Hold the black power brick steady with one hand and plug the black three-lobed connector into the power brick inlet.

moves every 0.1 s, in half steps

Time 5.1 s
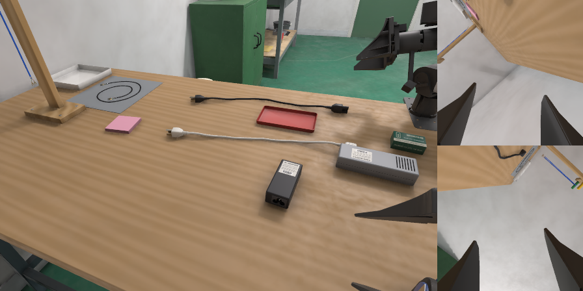C536 R593573435408522532461436433075 L533576292419531550479564426075

hold
R497502498497498495500 L500502510497508495500
R495506493489496488500 L499504517495516491500
R496506492489496488500 L500502513496514492500
R498502496493498492500
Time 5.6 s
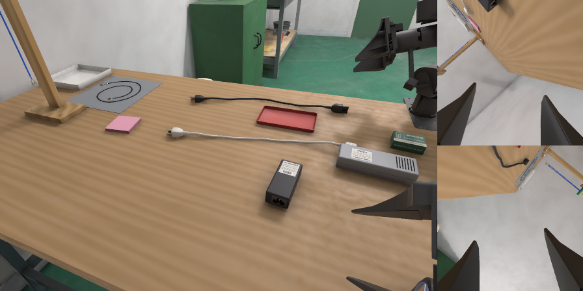C536 R593574434409529529459435436075 L533576294425536556476564427075

hold
R500500500501500498500
R500500500
hold
hold
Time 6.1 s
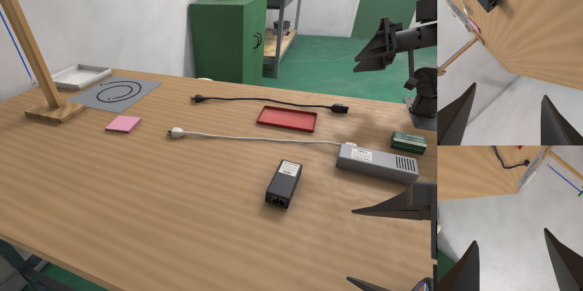C536 R593574434409530529458435436075 L533576294425536556476564427075

R497504498493496492480 L496500515496514492500
R492510494487492482500 L488500531490530484500
R484516488481488469500 L479504549481548479500
R481520482482484462500 L474510561472560483500
R479522481488482457500 L474514571468568492500
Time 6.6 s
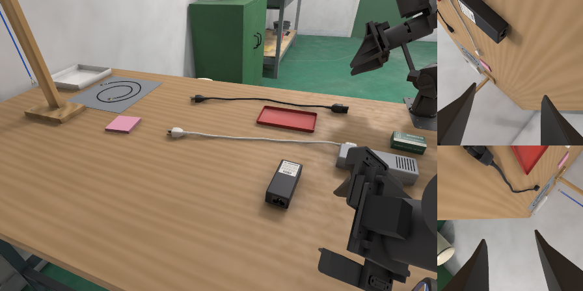C536 R590577430416552514451437440055 L529577304453553571457557429075

R479526481495480455500 L475518573464570500500
R481528479501478454500 L478518572464570507500
R483530479506476454500 L480516573465570515500
R486530479512474456500 L485518573467570519500
R486530479516472457500 L492522571467570522500
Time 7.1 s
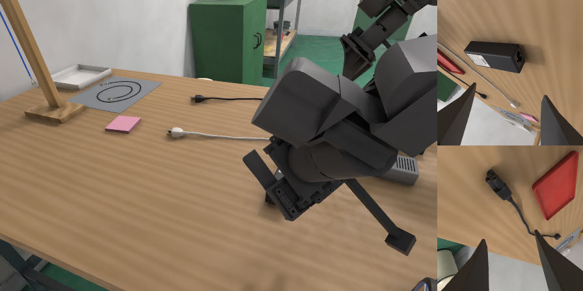C536 R585584425440580501444460427055 L524581322489572569416531455075

R487526477520472462500 L496522566470570522500
R489526476523472465500 L499522566471572523500
R490524477525470466500 L501522562473572524500
R492522478525470469500 L507522559474572523500
R492518481523474475500 L512526553475572521500
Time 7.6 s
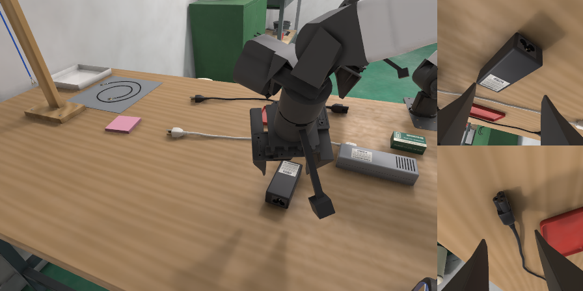C536 R583590419465593507457491410055 L524586338510586550401506509075

R494514485519480479500 L513528551477572520500
R496508492512488489500 L515526542480562515500
L513520536484548510500
L508510519491528505500
hold
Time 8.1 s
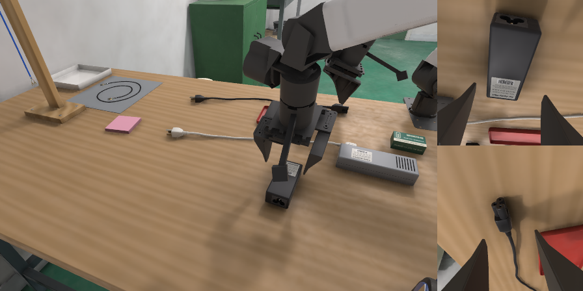C536 R583592418471595511463499407055 L527591346518593533412500548075

hold
hold
R496510502 L502512504499500502500
R493520505501498498500 L505520507
R491532505 L508530509500498500500
R492538507501496498500 L511536509
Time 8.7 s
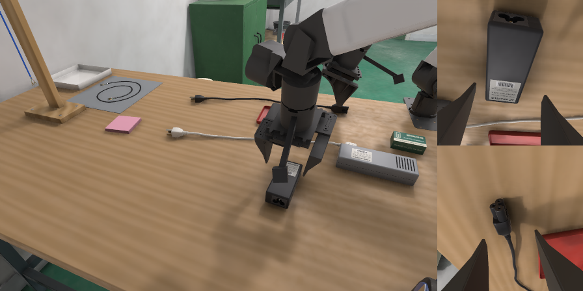C536 R581595418471595511464500407055 L528593347517593533412499548075

R494542508 L511538509498496499500
R495540509500498500492 L510536510498496499487
R497530508 L507526508
R499518504 L505518504
R500510503 L503510502
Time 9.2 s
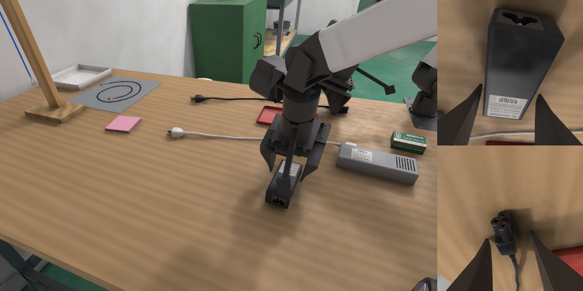C536 R580603420471595511465500406047 L530600349517593533411500546062

hold
hold
R502504501498498499460 L502506497498500499460
R502504501498498499460 L502506497498500499460
R500504497498498499475 L504506501499500502460
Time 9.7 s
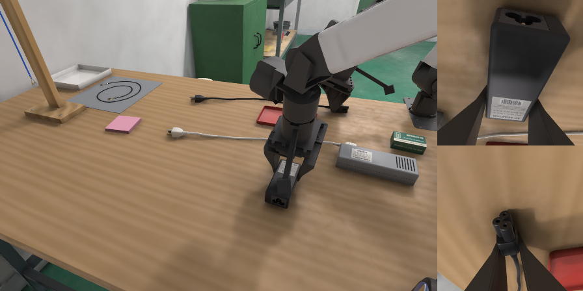C536 R580603421471595511466500406017 L530600349517593533411500545048

L502504501499500502490
L500506500499500502490
L500506500500500500490
R500504497
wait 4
R498484493 L502486504
R493464489500498500500 L504466511
R487450482502492504500 L501442521503498502500
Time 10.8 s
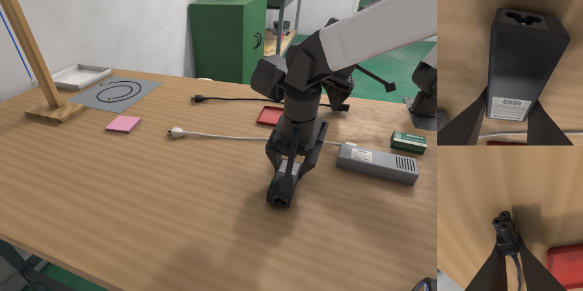C536 R580601420472595511466501406017 L530599349517593532411501545046

R481448472507482508500 L499422533512498504500
R477460464511470512500 L502410540521494506500
R473476460517460514500 L506406543527492508500
R471486459519456515500 L509406546528492507500
R468488457519452518500 L510408549531492507500
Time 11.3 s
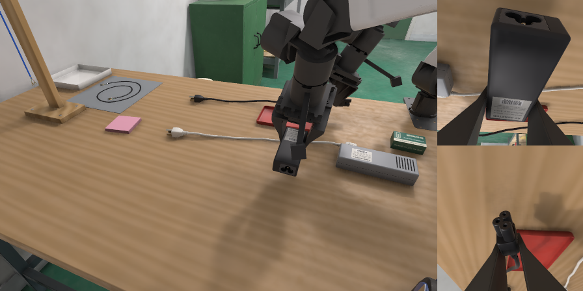C536 R575592411461592511492509401017 L533582357514588544409495540046

R466488455519452518500 L507408549532494505500
R465490454522452517500 L505408548530494504500
R465492454523456516500 L504416544527496504500
R466496450525456517500 L504428537525496504500
R465496444526454516500 L501446524
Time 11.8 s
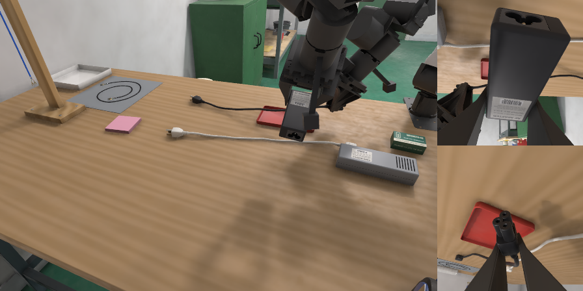C536 R567590400445583509528528408017 L536566365512579560406488533046

R464494443526454516500 L498464516
R461494440528456517500
R456492437528458520500
R452490431529460521500
R451490433529462521500
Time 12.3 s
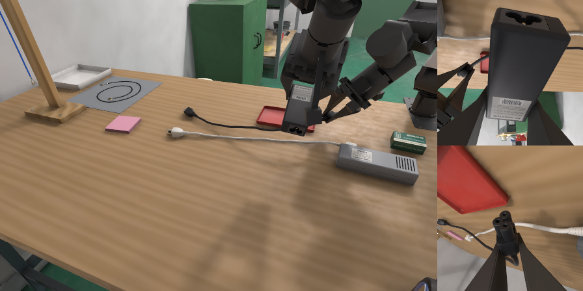C536 R557590385432573505553553434017 L536565366512578561406488533046

R451490430531462522500
R449490426533464523500
R447490419536466526500
R445490415536468526500
R440490409537472527500
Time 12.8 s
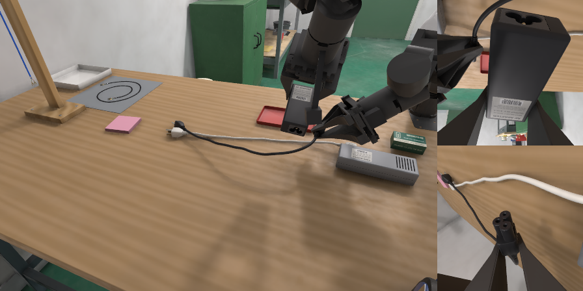C536 R545588368418558502555578471017 L536565366512578561406488533046

R438490407537476527500
R439492403538480530500
R445496400539482531500
R444496397536488531500
R443494398532492533500
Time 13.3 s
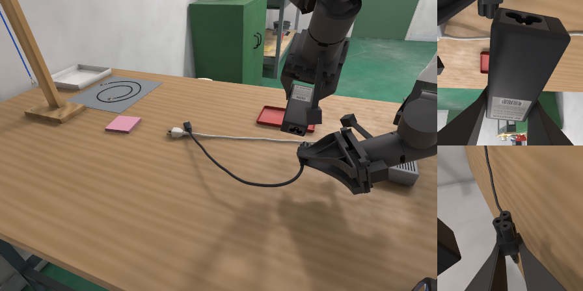C536 R531587345406535505535593507017 L536565366512578561406488533046

R452482416525494536500
R471470444519494533500
R487450469513492531500
R495438483510490529500
R502438491507490526500
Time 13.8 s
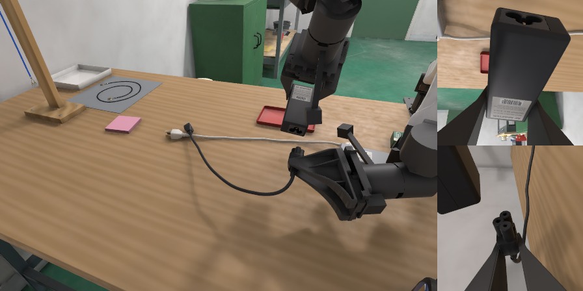C536 R523578334400508505509597524017 L536565366512578561406488533046

R505450494507492521500
R505470497503494512500
R502484497
hold
hold
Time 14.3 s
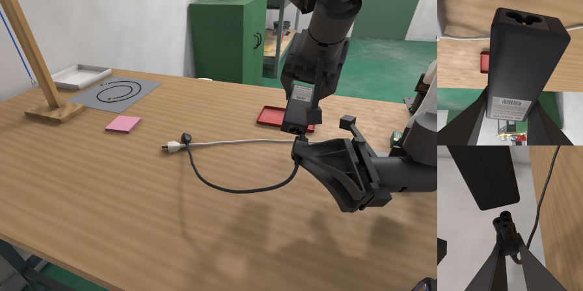C536 R523572334400499502500596528017 L536565366512578561406488533046

hold
R500488497
hold
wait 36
R496488502500498503500
R495488506
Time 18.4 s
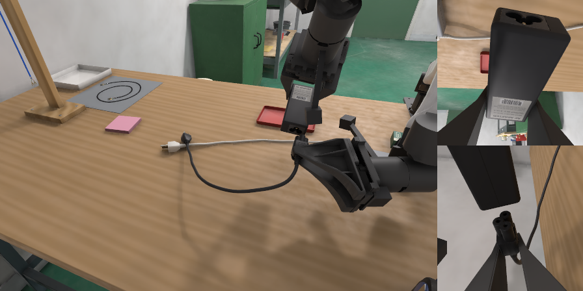C536 R523572334400499502500596528017 L536565366512578561406488533046

R494488511502496501500
R493490512
R491490511500498500500
R494490508500498500500
R496490505
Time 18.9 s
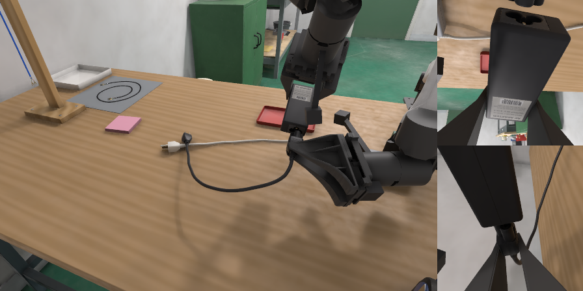C536 R522572337400500500500595531017 L536565366512578561406488533046

R498492503499498502500
hold
R500490500
hold
hold
hold
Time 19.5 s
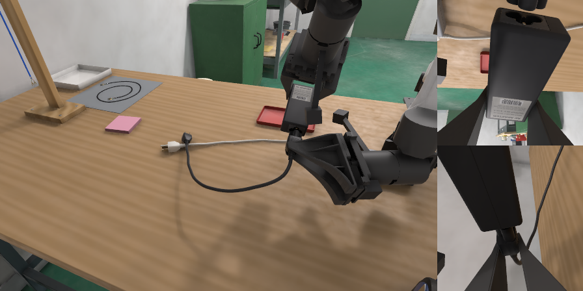C536 R522572337400500500500595531017 L536565366512578561406488533046

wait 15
R498488503
R498488506499500502500
R500488510498502503500 L494478511
R501488511498502503500 L494480511
R502488514498504503500 L495482509506500505500
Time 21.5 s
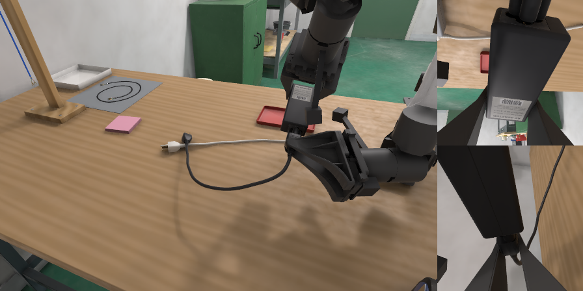C536 R522572339400500502500595531017 L535565366511578561406488532046

R500486516498504503500 L495484506503500505500
R500486516498504503500 L495486503
R501486518 L491488498502498504500
L493490499
R499484517496506505500
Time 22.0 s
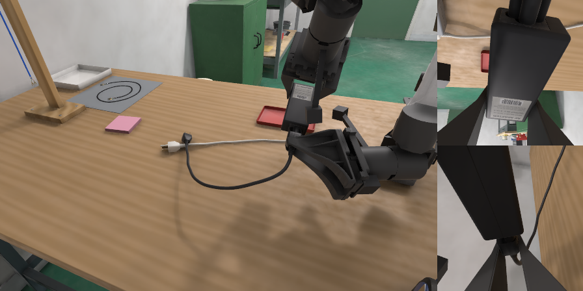C536 R522572340400500501500595531017 L536564366511578562406488533046

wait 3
R499486517
R499488517
R499488517493510505500
R499490517
R499492517
R501494518496510505500
hold
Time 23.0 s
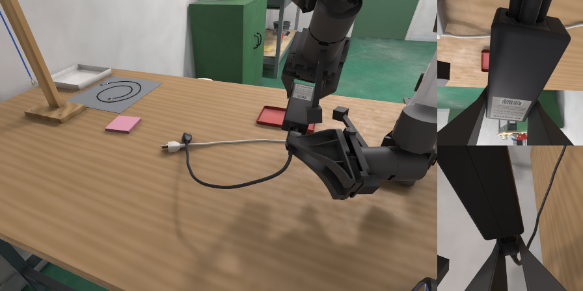C536 R522572340400499502500595531017 L536564366512578562406488533046

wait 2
R499496517
R501498518
R501498518496510502500
R502500520
R502502520
R502504520
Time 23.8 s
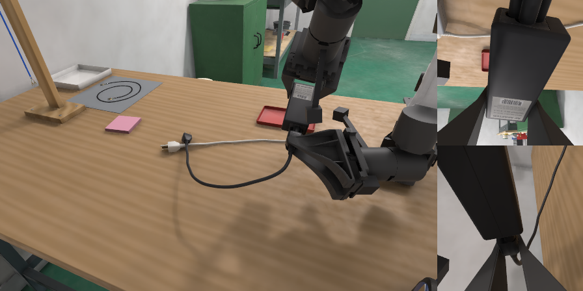C536 R522572340400498502499595530017 L536564366512578562406488533046

R502504520497512500500
hold
hold
hold
hold
R502498527498510503500 L487498484493496505500
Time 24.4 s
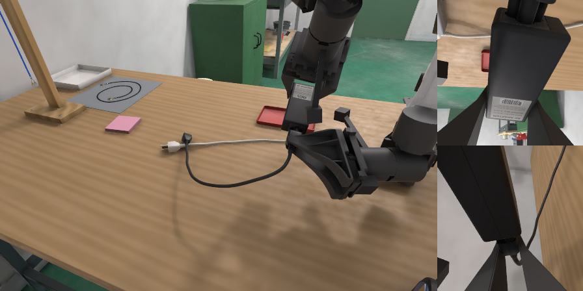C536 R522572341400498505500595530017 L536564366512578562406488533046

R505492545495516503500 L485508470488492506500
R509488566492526504500 L483518453479488507500
R513480587491536505500 L480530433468486505500
R514470608485548509500 L476538404457482506500
R515464629480560512500 L470548374444476506500
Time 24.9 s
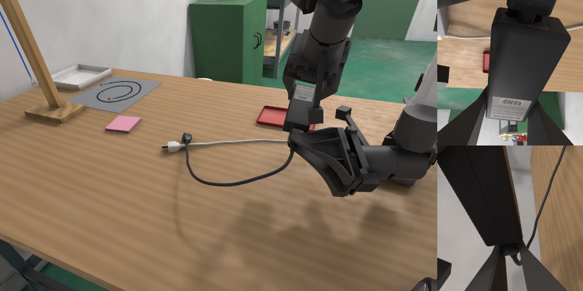C536 R523572343400499506500595530017 L536565365512579560406489533046

R521458650478570515500 L465556345431472506500
R527456672473582517500 L463564315418470506500
R533452695469594519500 L464572285404466505500
R539448718464606523500 L462580255391464505500
R548444735461616523500 L464582231379462504500
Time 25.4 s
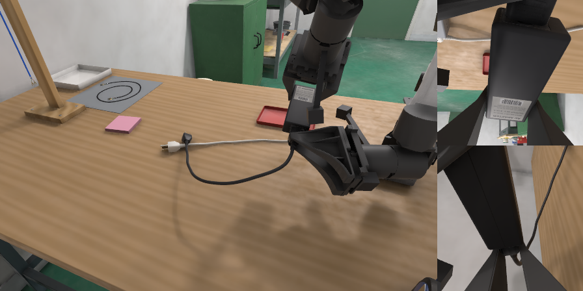C536 R523572345400499509502596529017 L535566364510581558406489532046

R555440749457624525500 L466584212372460503500
R560438752459626526500 L468584203368460502500
R560436752 L468584203
R556434741460620527500 L468582219375462503500
R549436724462612526500 L468580239383462502500
R540440706466602524500 L465578268396464502500
R532444684470590522500 L464572298411466503500
R524448662475578518500 L463564328423470503500
R516454641478566515500 L464554356438472504500
R512462617482554513500 L466544386451476504500
R506468592485542509500 L468532415463480504500
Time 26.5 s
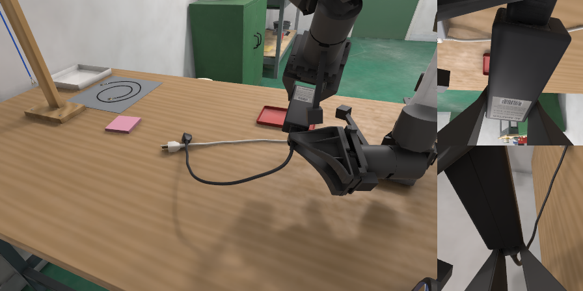C536 R523572344400498507500595531017 L536566365511580559406489533046

R502476568488530506500 L471518444478486505500
R499486543492518504500 L477502471491490505500
R499496520496506502500 L484486498502496504500
R499504494498496499500 L491472521513500506500
R501508480500488497500 L497458533521504506500
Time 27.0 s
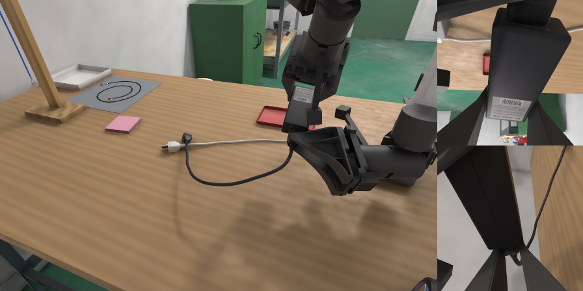C536 R523572343400498504500595531017 L536566366513579560406489534046

R501512470502484494500 L499450543528508507500
R500514472 L498448544
R500514472504486495500
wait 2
R499510479502488497500 L495454535524506509500
R498508486501492498510 L493460528519504508500
R499504492501494498509 L491466521515502507500
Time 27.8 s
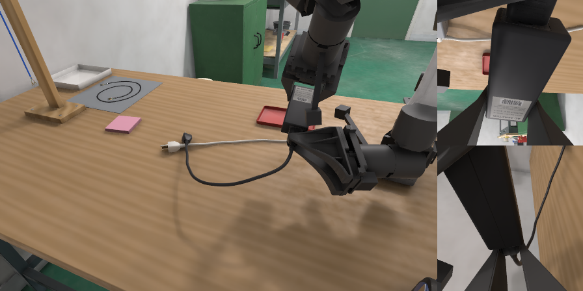C536 R524572343400499504500595531017 L536565366513578561407489534046

R500500497500498500519 L490470515512500507500
R502500497 L492474514
R509502495 L491474511509500507500
R520502491502494497500 L491478511
R537500486505490497500 L491478508
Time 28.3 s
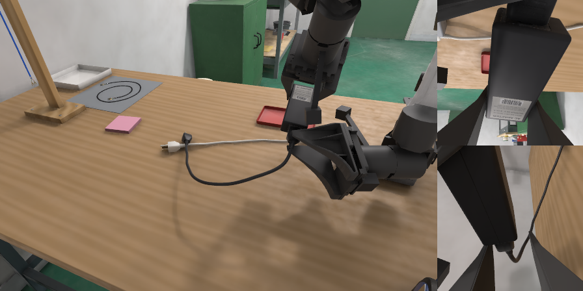C536 R525573342400500503501595532042 L536565366512578561406488533046

R554496487506486492500 L491484505508502506500
R566496494504482488500 L488494498502506507500
R579494507501474483500 L485520480493514509500
R588496521496468479500 L482548462483522512500
R592502535488466473500 L479574450476528511500
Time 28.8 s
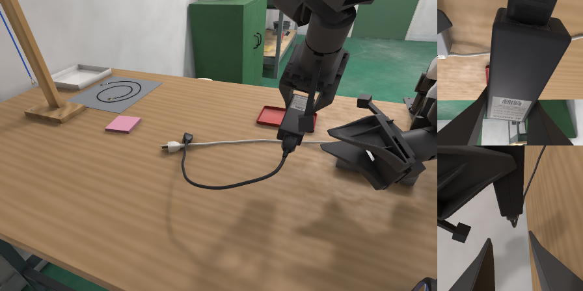C536 R542572342402511484505594534042 L534571362515583554410488542046

R590508544482466468500 L481586444473532509500
R591512549477468464500 L483584448475532503500
R591512549473472463500 L485574455479528501500
R583514540474478469500 L488558470486520502500
R566516530479484475500 L492544484493510502500
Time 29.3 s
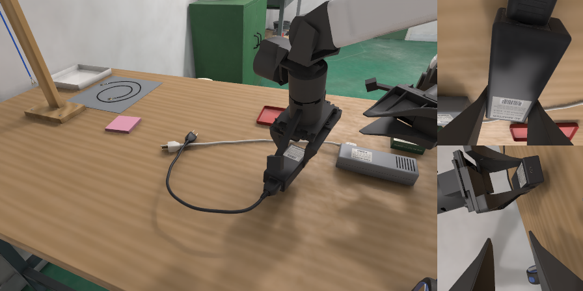C536 R563572353415527455522596516042 L532592349524592530423500564046

R541516520490490484500 L491536495499504502500
L490534500
L490528503
L493520502
L492508504
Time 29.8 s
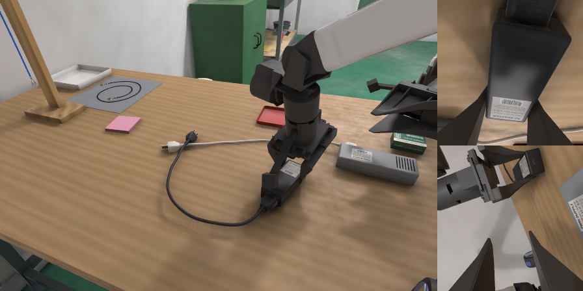C536 R568574355419531451528595513042 L532600348525593528425501566046

hold
hold
hold
hold
hold
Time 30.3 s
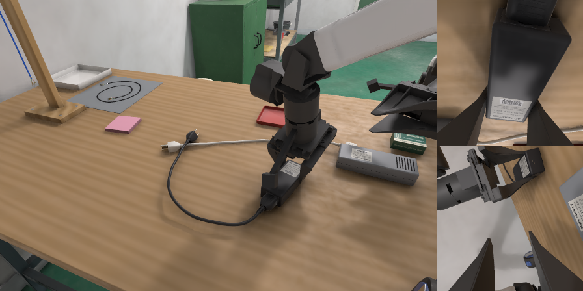C536 R568574355419531451528595513042 L532600348525593528425501566046

hold
hold
hold
L493508502502500504526
hold
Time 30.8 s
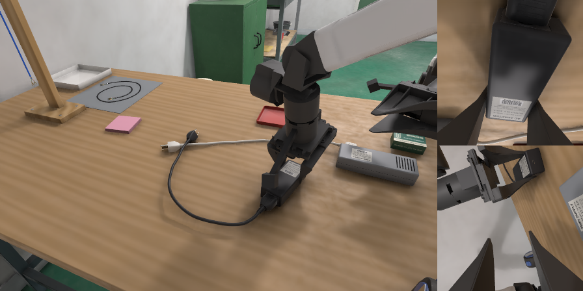C536 R568574355419531451528595513042 L532600348525593528425500566055

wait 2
L497502500
L497500500
L494492498
L494476498
L493456499
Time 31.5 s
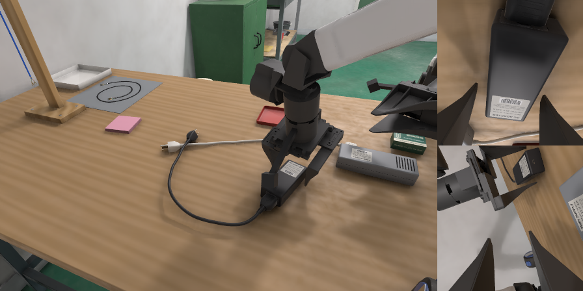C536 R568574355419531451528595513042 L531599348525593528425500566072

L488438498
L488434496
L492440494
L494454495
L495472496
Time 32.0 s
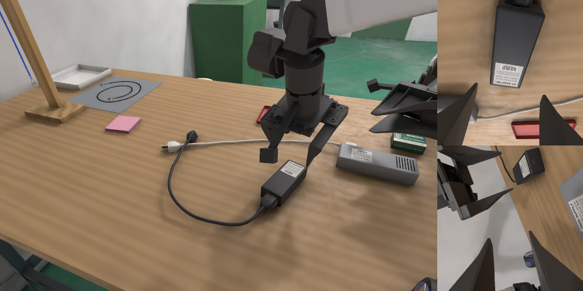C536 R568574355419531451528595513042 L529586347524593528425499566072

hold
hold
hold
L497488498500486503500
L495480493499470504500
L494474488498454506500
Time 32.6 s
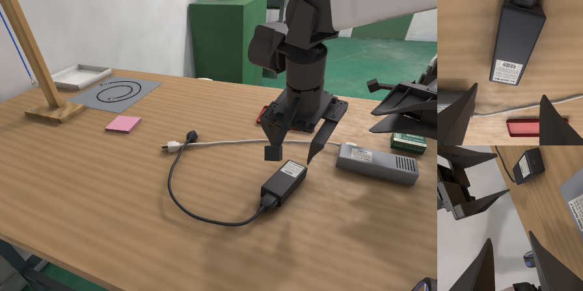C536 R568574355419531451528595513042 L529584347521593530419499559072

L497474485499444507500
L497474485501438508500
L498472486503436505500
L499470489508436503500
L500470490510438503500
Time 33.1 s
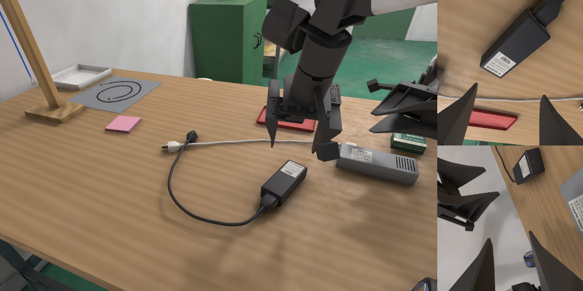C536 R568574355419531451528595513042 L528578343501593536401495515072

L502470491513440503500
L500472490514440501500
L502472491517440501500
L502474491518442499500
L500478490518450499500
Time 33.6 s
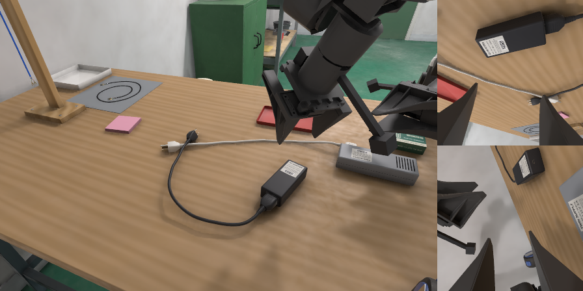C536 R568574355419531451528595513042 L528571341477588542409496459072

L499482492516460500500
L499490494509476502500
hold
hold
hold
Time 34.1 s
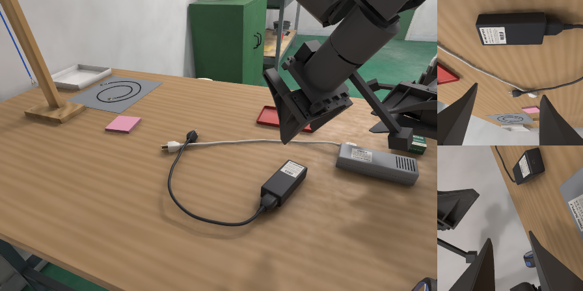C536 R568574355419531451528595513042 L528568340469585543418499443072

L483506515497490498494
L465512531494478495488
L448522553492466494500
L442528564491458495494
L436532567491456498500
